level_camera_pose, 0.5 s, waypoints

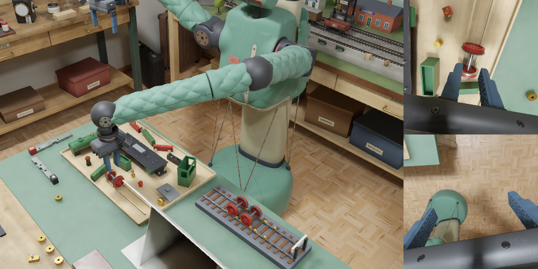R -407 717 1726, 0 100 0, -79 0 61, 110. L -297 956 1103, 0 100 0, -71 0 -70, 26. Base. Camera 1047, 0 60 80, 100 -1 0
R398679681500600500421500561110 L426739526500600500429500430026 B500500500

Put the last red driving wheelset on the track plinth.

L425752526500600500428500431026
